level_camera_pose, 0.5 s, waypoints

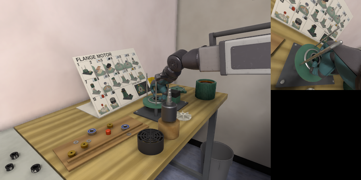R 93 311 744, 1 100 5, -47 -4 88, 6, tips 17 30 103, 17 69 105, 6 33 72, -8 28 67, -17 31 59. Base. Camera 1194, -1 33 94, 100 4 0
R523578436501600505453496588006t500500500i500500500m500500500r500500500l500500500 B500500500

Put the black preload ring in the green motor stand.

R523578436500600505453496588008t500499500i500502500m500500501r500501500l500500501
